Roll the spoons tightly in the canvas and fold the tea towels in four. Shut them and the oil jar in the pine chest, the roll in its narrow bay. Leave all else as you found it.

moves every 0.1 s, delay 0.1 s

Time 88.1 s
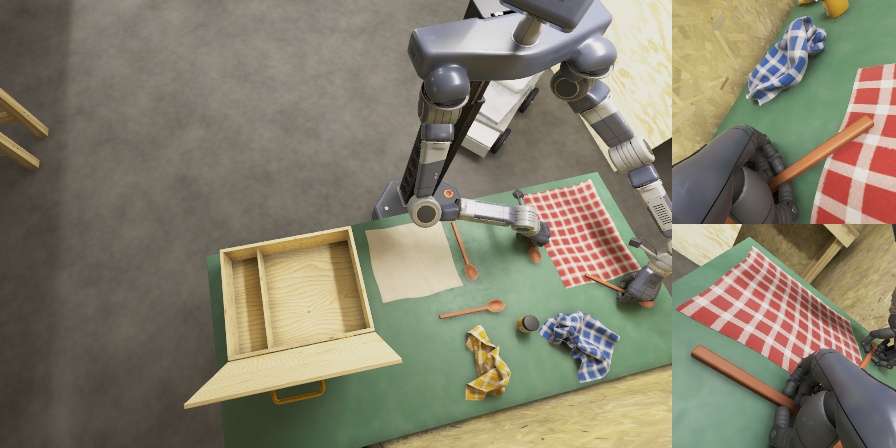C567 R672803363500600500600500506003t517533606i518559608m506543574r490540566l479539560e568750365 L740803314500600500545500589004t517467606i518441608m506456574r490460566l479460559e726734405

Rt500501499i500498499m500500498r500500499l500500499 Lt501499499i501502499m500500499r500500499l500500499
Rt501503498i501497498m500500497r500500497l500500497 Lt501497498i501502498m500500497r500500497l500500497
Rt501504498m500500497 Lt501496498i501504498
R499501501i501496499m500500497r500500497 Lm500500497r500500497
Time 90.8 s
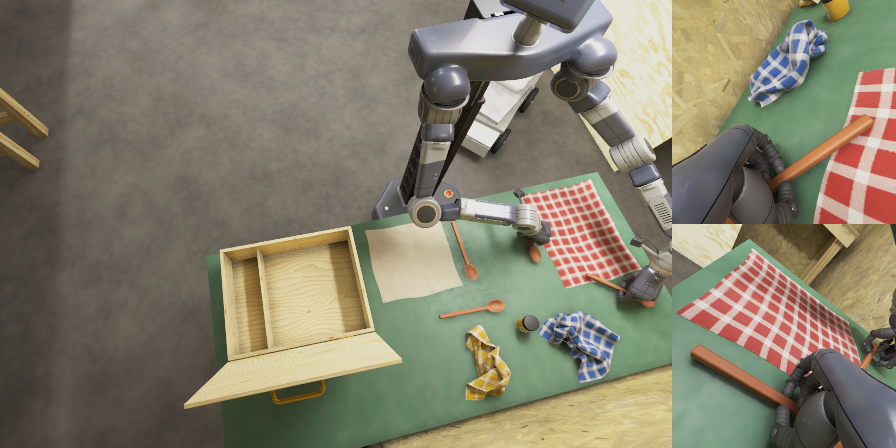C567 R672801363500600500600500506002t518534606i519558608m506544565r490541558l479541552e568750364 L740801314500600501545500589003t518466606i519442607m506455564r490459558l478459553e727734406

R499490500 L499489501
R499490501 L499489501
R499490501 L499490502
R499490501 L498490501
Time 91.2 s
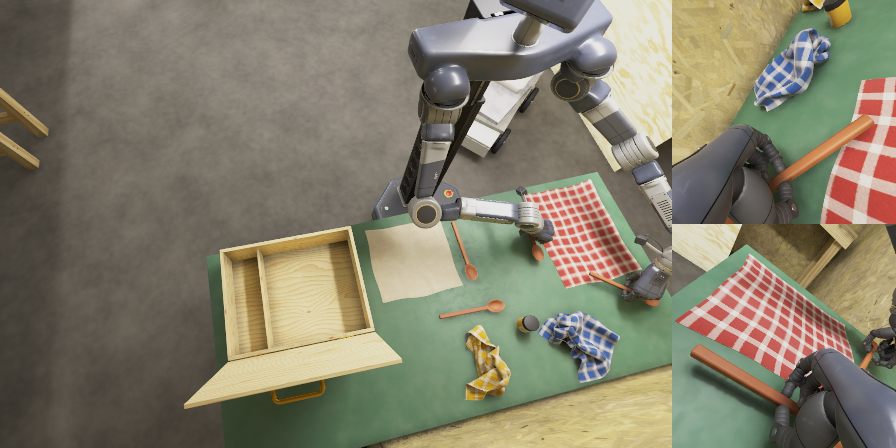C567 R671796363500600500600500506002t518534606i519558608m506544565r490541558l479541552e568748363 L740797314500600500545500589003t518466606i519442607m506455564r490459558l478459553e729733407

R499492501 L498491501
R499495501 L499493501
R499497501
hold
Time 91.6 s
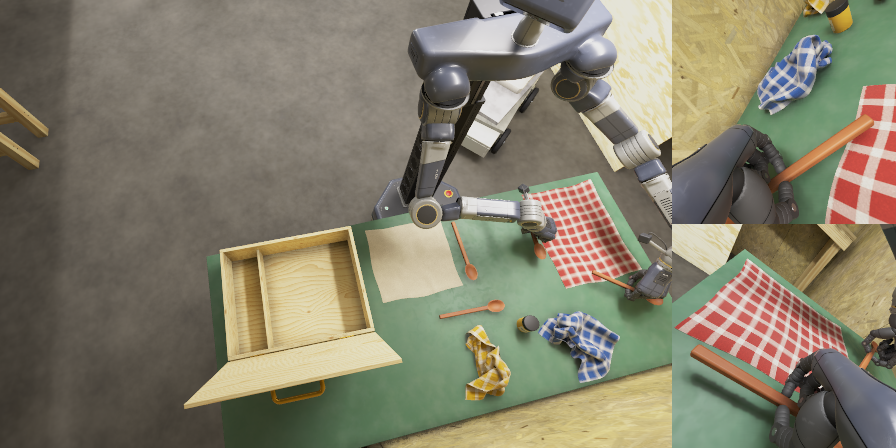C567 R672793363500600500600500506002t518534606i519558608m506544565r490541558l479541552e568747362 L740793314500600500546500589003t518466606i519442607m506455564r490459558l478459553e730732408

hold
hold
R496494500500502500500 L497495502
R493488500500505500500 L496492503500499500500
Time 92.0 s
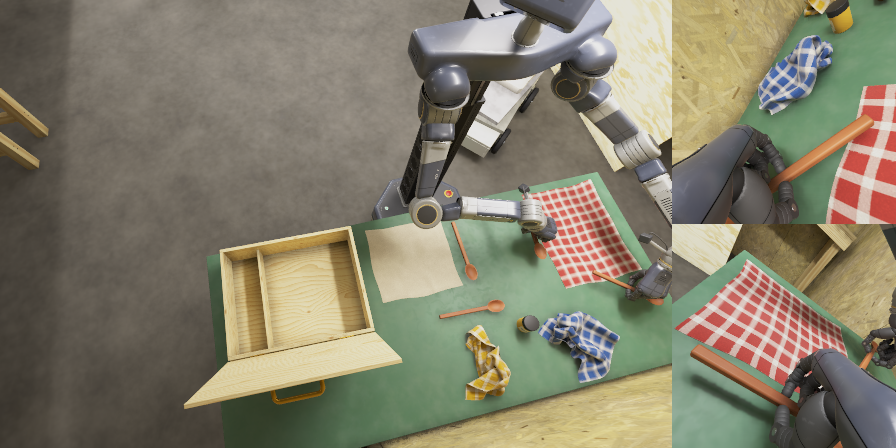C567 R671792363500600500600500505002t518534606i519558608m506544565r490541558l479541552e568747362 L740793314500600500545500589003t518466606i519442607m506455564r490459558l478459553e730732408

R490481499500508500500e492495497 L495488504500498499500
R488477498500509500500 L494485504500498500500
R487477498500510500500 L494483504500498500500
R486480498500511500500 L493483504500497500500
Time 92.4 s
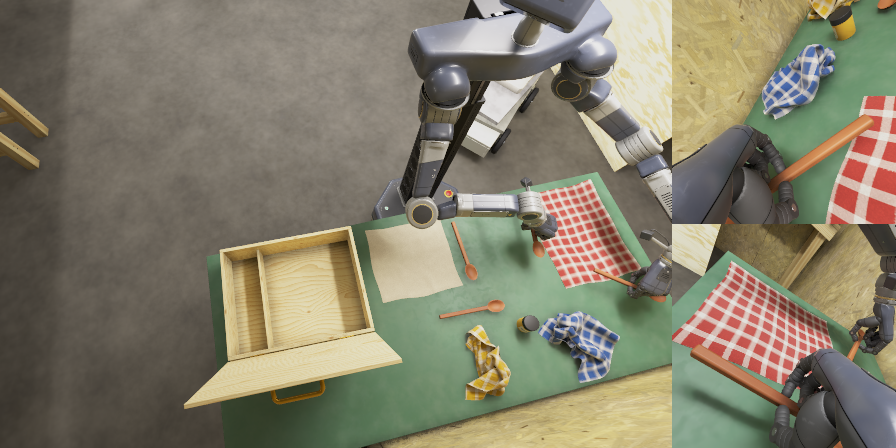C567 R667783362500600500600500491002t518534606i519558608m506544565r490541558l479541552e564746362 L738787315500600500543499590003t518466606i519442607m506455564r490459558l478459553e733732412

R487484498500511500500 L493484505500497500500e507494507
R488488497500512500500t500502499i500496497r499501500 L494484505500498500500
R488492497500513500500 L494485505500498500500
R487494496500514500500 L492487506500497500500
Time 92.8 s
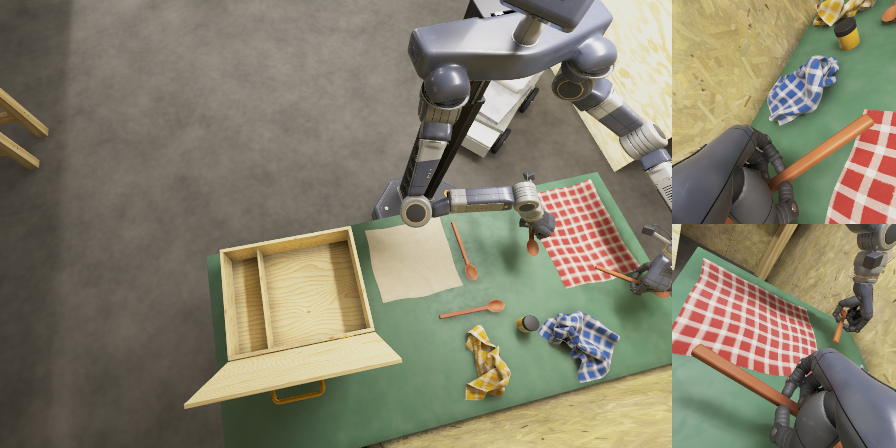C567 R662778361500600500597500476002t518534606i518558608m506544565r490542558l479541552e561746362 L736781316500600500540500592003t518466606i519442607m506455564r490459558l478459553e735730415

R487496496500514500500 L491489507500496500500
R488497496500514501500 L491490508500495500500
R488497497500513501500e497502502 L490492509500494500500
R488496496499513500500e496502502 L489494511500493500500
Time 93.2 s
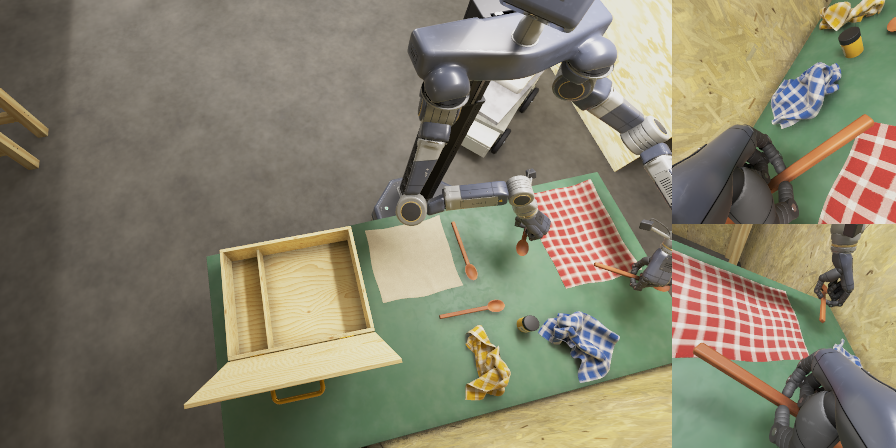C567 R657777359500600500590500456002t518534606i518558608m506544565r490542558l479541552e559749365 L732777319500600500533500594003t518466606i519442607m506455564r490459558l478459553e738730419

R488496496499514500500e497503503 L488496511500492500500
R488497497500514500500 L488496511500492500500
R488497496500513500500 L488497512500492500500
R488497496500513500500 L487498512500492500500
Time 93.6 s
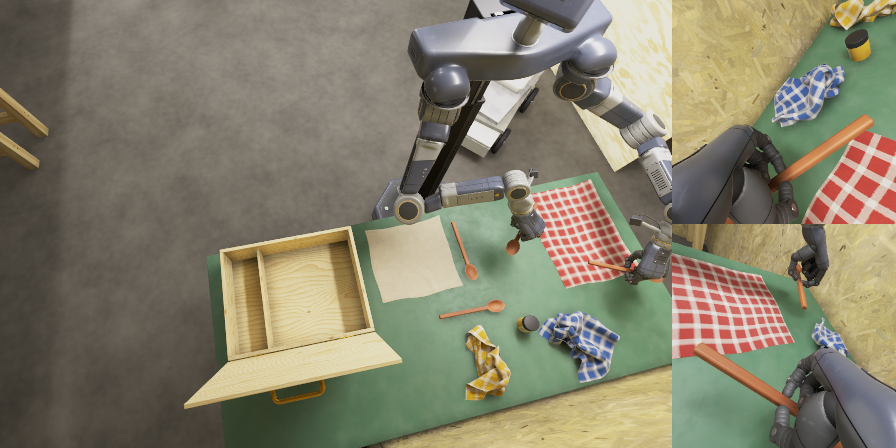C567 R652775357500600500579500438002t518534606i518558608m506544565r490542558l479541552e557750367 L728775324500600500522500598003t518466606i519442607m506455564r490459558l478459553e739731425

R488496496500514500500 L487498512500492500500e503500510
R488496496500514501500 L487498512500492500500
R488497496500513501500 L487497513500493500500
R488497496500513500500 L487498513500493500500
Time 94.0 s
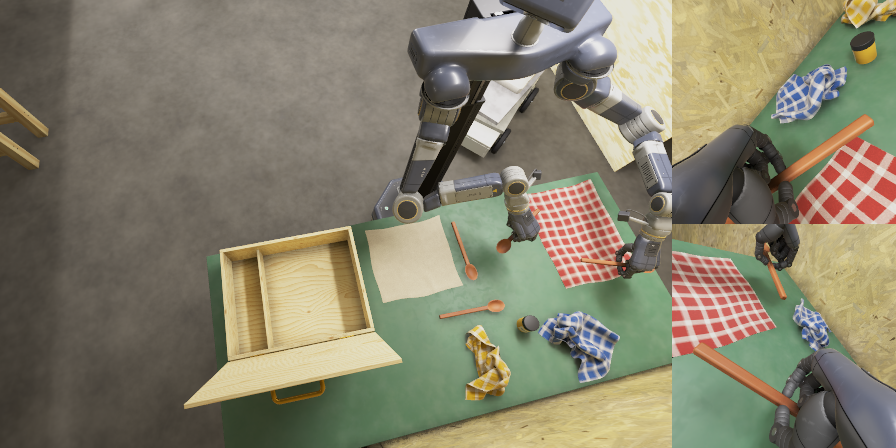C567 R647774354500600500564500423002t518534606i518558608m506544565r490542558l479541552e557752369 L722775329500600500510500600003t518466606i519442607m506455564r490459558l478459553e741732430

R488496496500514500500 L488498512500492500500
R488496496500514500500 L487498512500492500500
R488497496500513500500e502500499 L487498512501492500500
R488497496499513500500e502499499 L487498512501492500500
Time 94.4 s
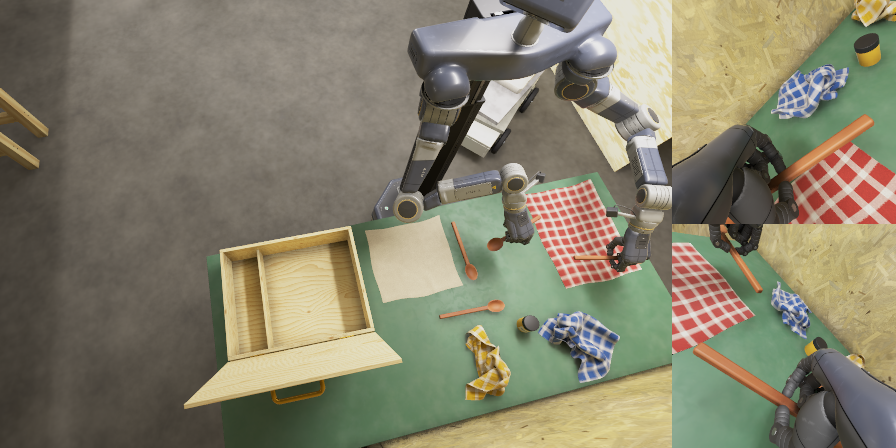C567 R642773352500600501545500411002t518534606i518558608m506544565r490542558l479541552e558754370 L717774334500600500497500600003t518466606i519442607m506455564r490459558l478459553e740735434

R488496496499514501500 L487498512500492500500
R488497497500513501500 L488498512500493500500
R490498497500510500500 L490498510500494500500
R493498498500508500500 L493499508500496500500
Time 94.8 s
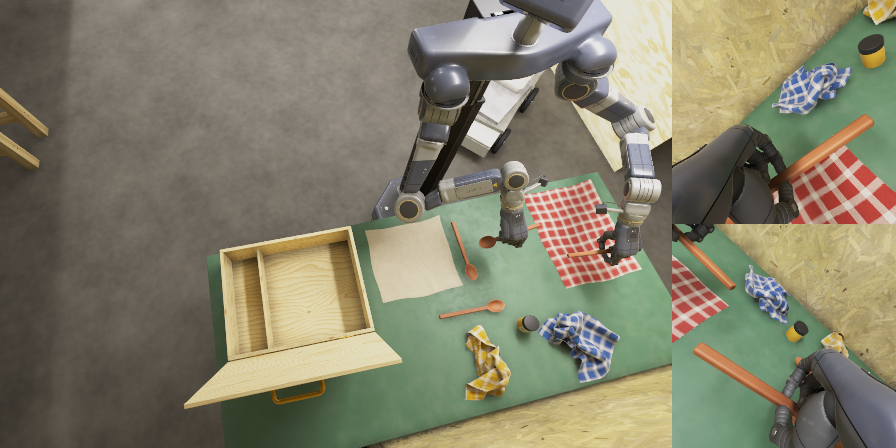C567 R637771350500600500528500404002t518534606i518558608m506544565r490542558l479541552e559754370 L712773339500600500486500599003t518466606i519442607m506455564r490459558l478459553e739737436

L495499505500498500500
L498499502
R499499501
hold
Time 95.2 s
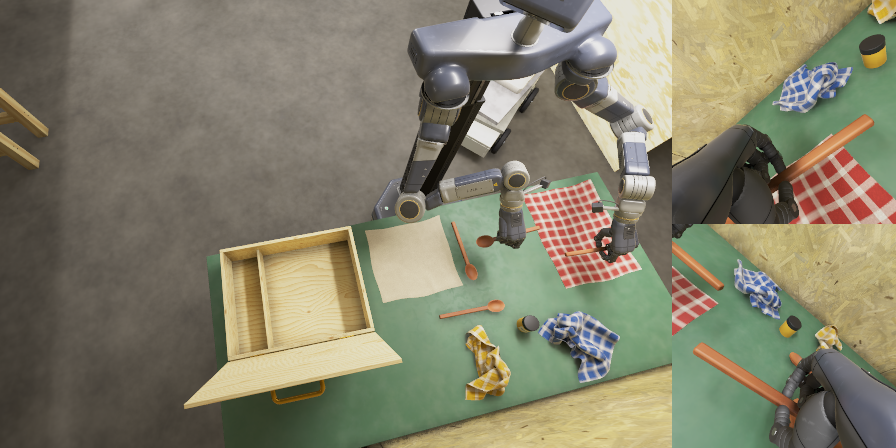C567 R637771350500600500524500403002t518534606i518558608m506544565r490542558l479541552e560754370 L711773340500600500484500599003t518466606i519442607m506455564r490459558l478459553e739738436

hold
B499494500
B496484499
B493472499
L494497501500500499500 B491462498
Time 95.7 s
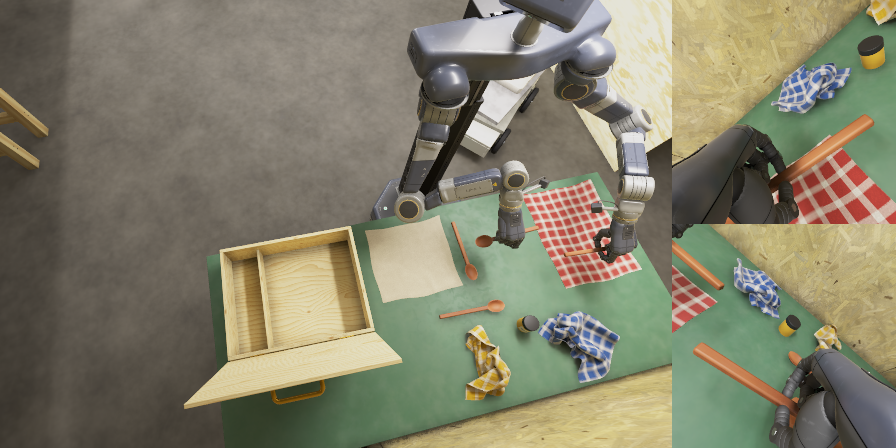C567 R633771350499600500524500403002t518534606i518558608m506544565r490542558l479541552e553754370 L708774340499600500484500599003t518466606i519442607m506455564r490459558l478459553e733738436

L494497501 B489453498
B487445497
B486440497
B485438497
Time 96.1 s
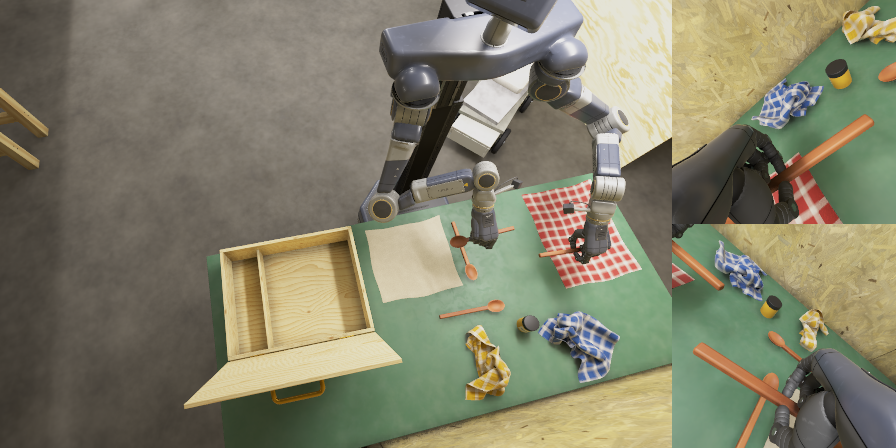C567 R612771349500600500523500403002t518534606i518558608m506544565r490542558l479541552e536754370 L687773339500600500485500599003t518466606i519442607m506455564r490459558l478459553e716737434

B485437498
B485438498
B486441497
B487447497
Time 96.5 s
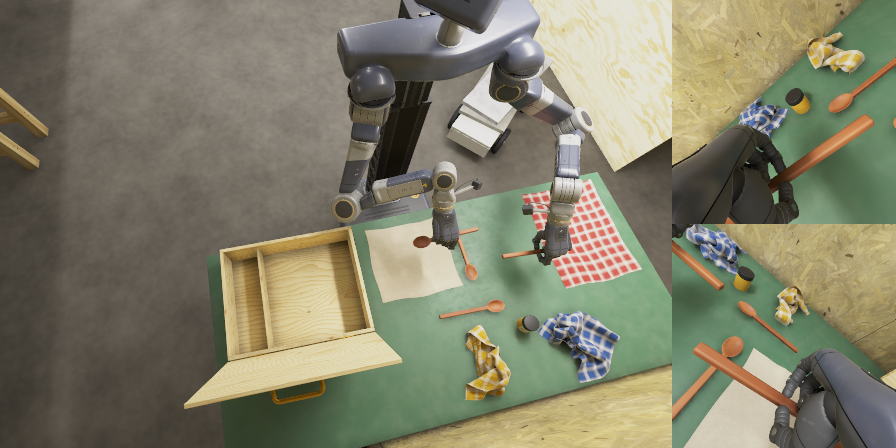C567 R583771349500600500523500403002t518534606i518558608m506544565r490542558l479541552e507754370 L658773338500600500485500599003t518466606i519442607m506455564r490459558l478459553e687737434

B489454498
B491462499
B494472499
B497484499
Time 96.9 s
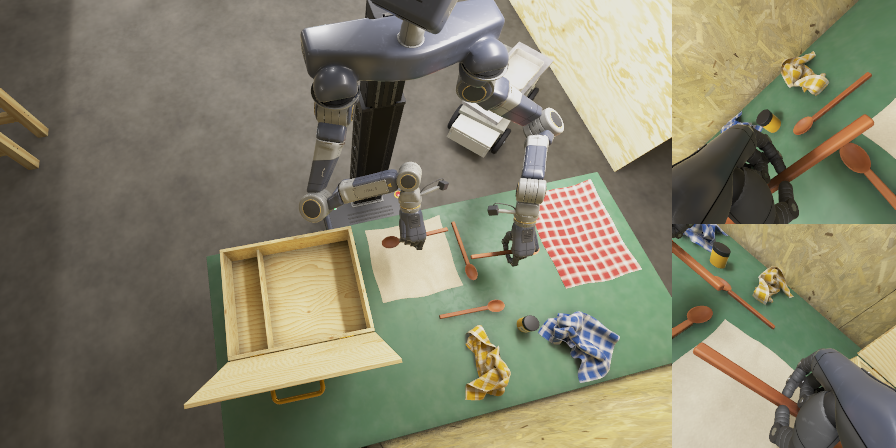C567 R559771348500600500522500402002t518534606i518558608m506544565r490542558l479541552e482754370 L633773337500600500486500599003t518466606i519442607m506455564r490459558l478459553e663737432

hold
hold
hold
hold
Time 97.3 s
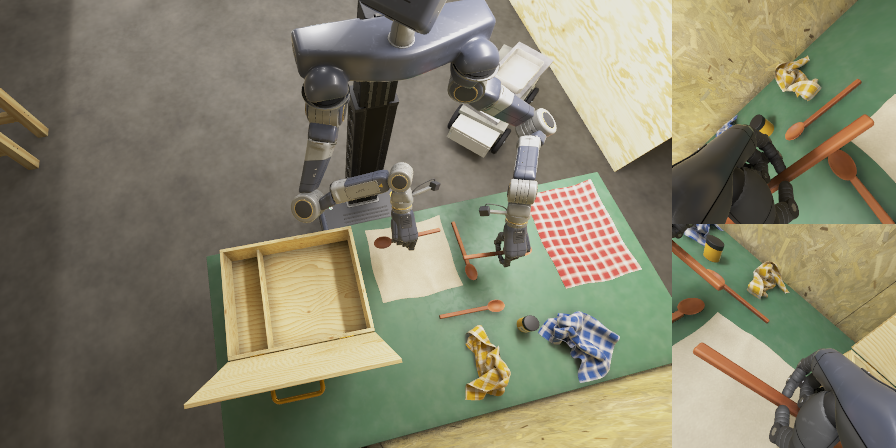C567 R557771348500600500522500402002t518534606i518558608m506544565r490542558l479541552e481754370 L631773336500600500486500599003t518466606i519442607m506455564r490459558l478459553e662737432

Lt500498500i500504498r500499499
hold
hold
hold
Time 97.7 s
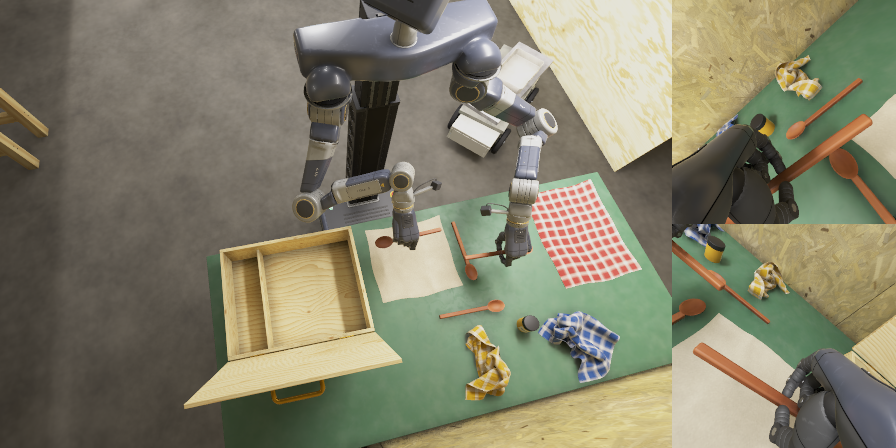C567 R557771348500600500522500402002t518534606i518558608m506544565r490542558l479541552e481754370 L631773337500600500486500599003t518467607i518442607m506455564r490458557l478459553e662737432

hold
hold
R499498501 L499498501
R499493501e500493500 L499492501e500493499
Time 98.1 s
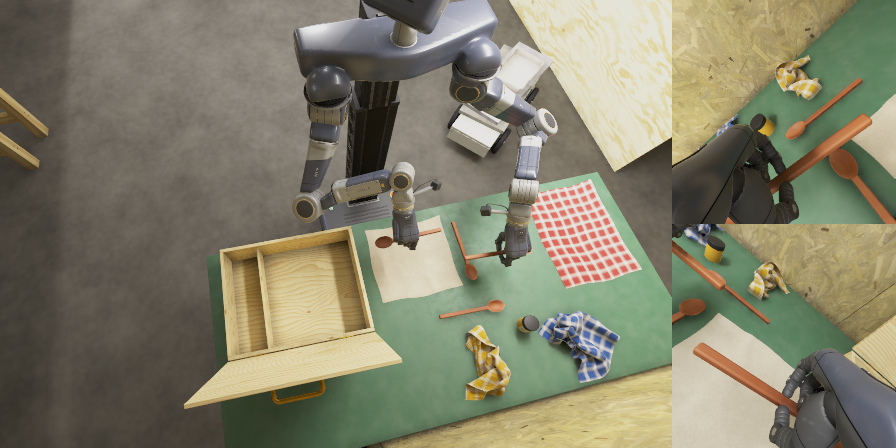C567 R557771348500600500522500402002t518534606i518558608m506544565r490542558l479541552e481754370 L631773337500600500486500599003t518467607i518442607m506455564r490458557l478459553e662737432

R499485501e500485500 L499484501e500485499
R499478501e500479499 L499478501e500479498
R499474501e501478498 L499475501e500478498
R499474501e502478498 L499474501e500477498
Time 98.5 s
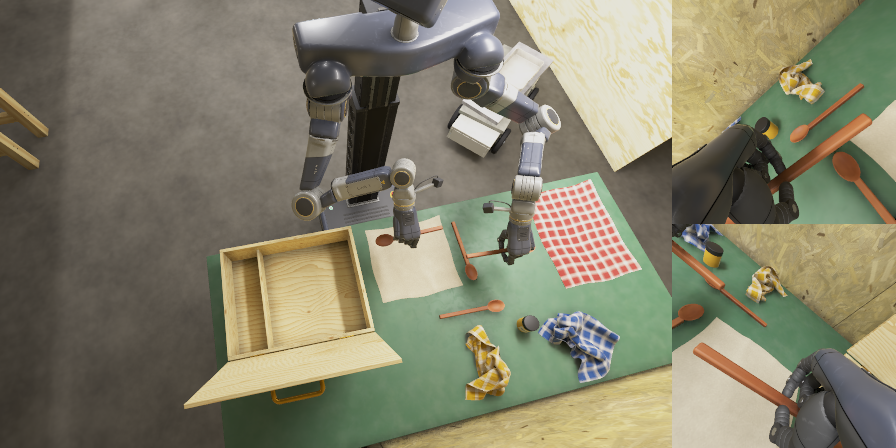C567 R557765348500600500522500402002t518534606i518558608m506544565r490542558l479541552e481749370 L631767337500600500486500599003t518467607i518442607m506455564r490458557l478459553e662732432

R499479501e500479500 L499478501e500479499
R499486500e497482503 L499486501e499482500
hold
hold
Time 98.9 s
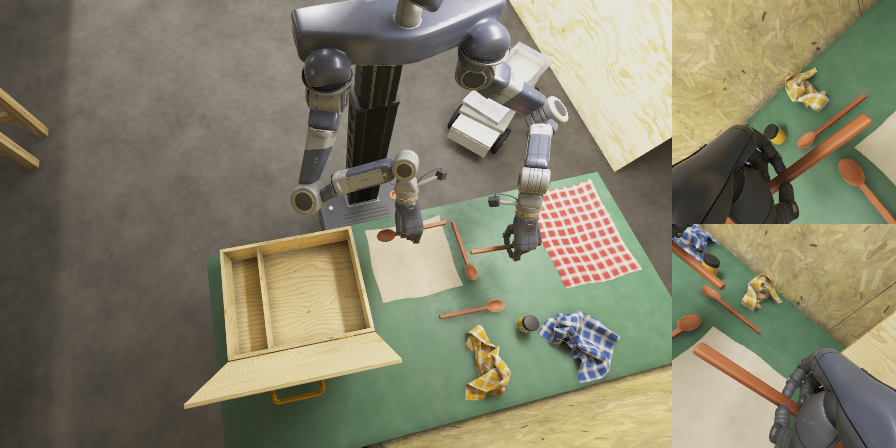C567 R557756348500600500522500402002t518534606i518558608m506544565r490542558l479541552e481739370 L631758337500600500486500599003t518467607i518442607m506455564r490458557l478459553e662722432

hold
hold
hold
R500504501 L499498501
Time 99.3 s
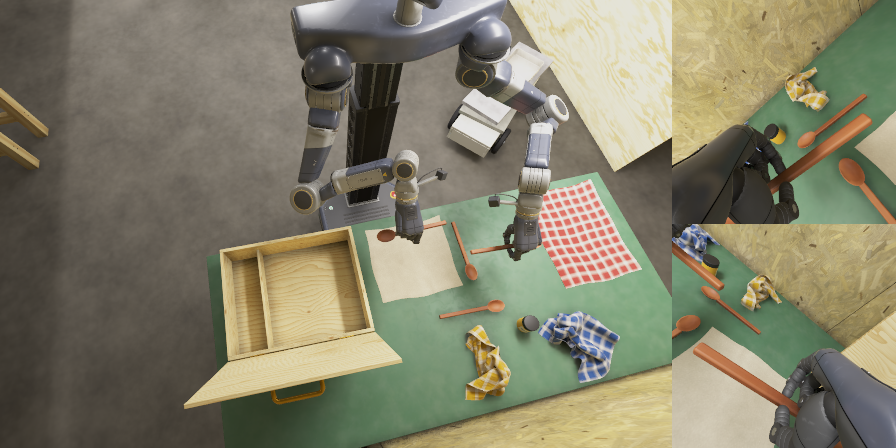C567 R557756348500600500522500402002t518534606i518558608m506544565r490542558l479541552e481739370 L631759337500600500486500599003t518467607i518442607m506455564r490458557l478459553e662722432

R501509500
R502514498500501500500
R503518497500502500500
R503520496
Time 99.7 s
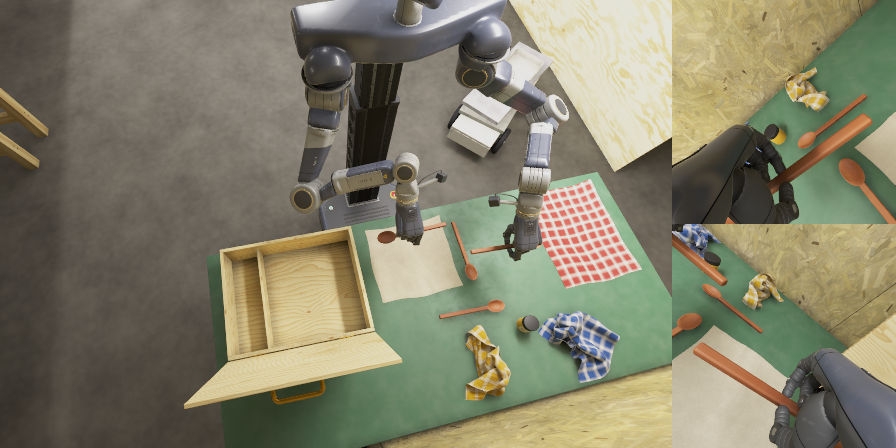C567 R558760348499600500521500402002t518534606i518558608m506544565r490542558l479541552e481741372 L631758337500600500486500599003t518467607i518442607m506455564r490458557l478459553e662722432

R503520497499501499500
R503520497499501499500e498503505
R503520497500502500500
R503519496
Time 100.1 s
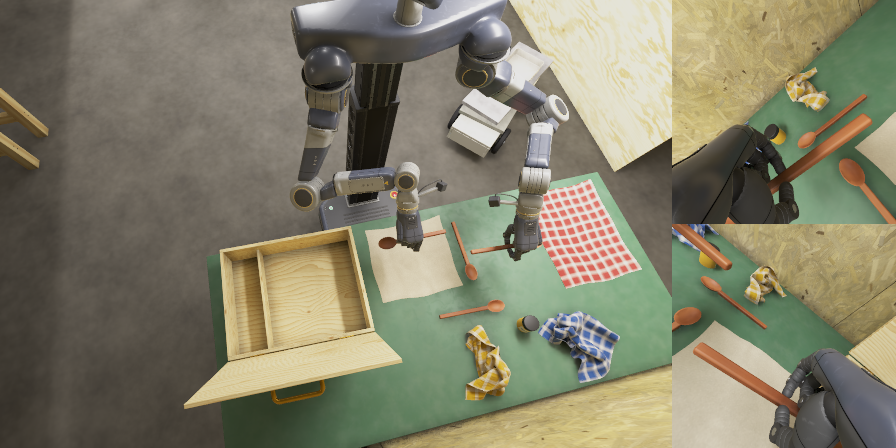C567 R560770345500600500519500402002t518534606i518558608m506544565r490542558l479541552e480743375 L631758337500600500486500599003t518467607i518442607m506455564r490458557l478459553e662722432

R504520497500501500500
R503520497500501500500
R503519497499501499500
R503520497499502499500e501502503
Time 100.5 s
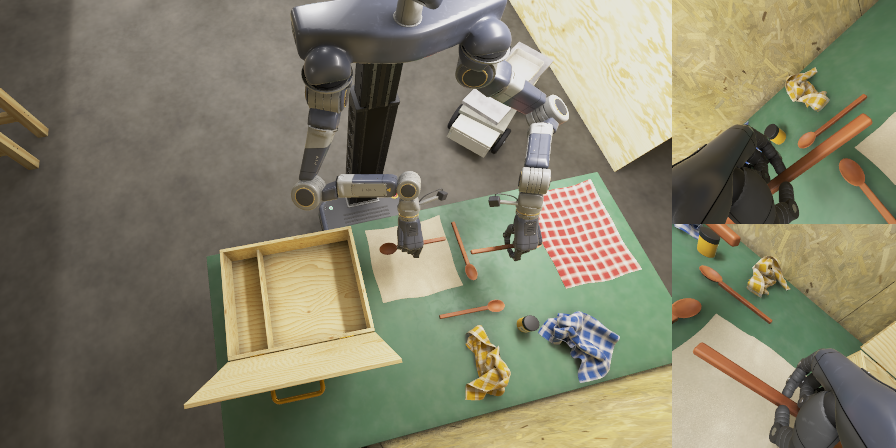C567 R562779344500600500517500401002t518534606i518558608m506544565r490542558l479541552e480746378 L631758337500600500486500599003t518467607i518442607m506455564r490458557l478459553e662722432

R503520497
R502520497500501500500
R501520498
R501520499
